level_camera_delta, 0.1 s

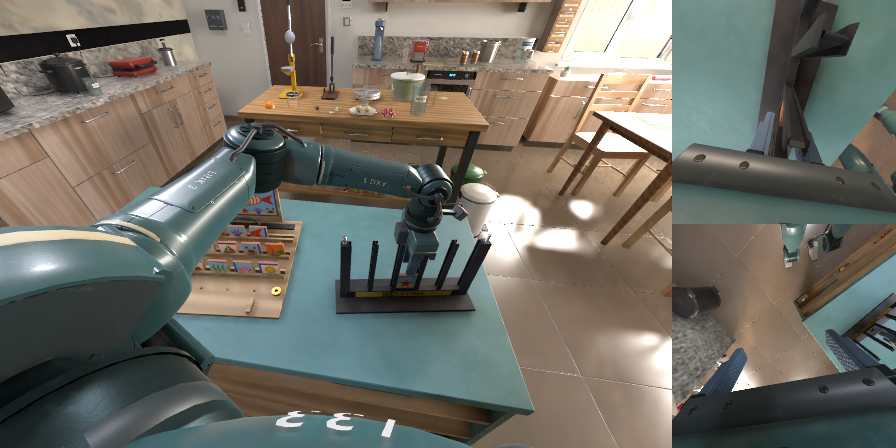R 362 164 20, 0 100 0, -83 0 56, 110. L 168 460 404, 0 100 0, 2 0 -100, 27. Base. Head 34 40. Camera 582, 0 64 76, 100 0 0

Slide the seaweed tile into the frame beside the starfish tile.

R500500500 L500464500500500500500 B500500500 E500500
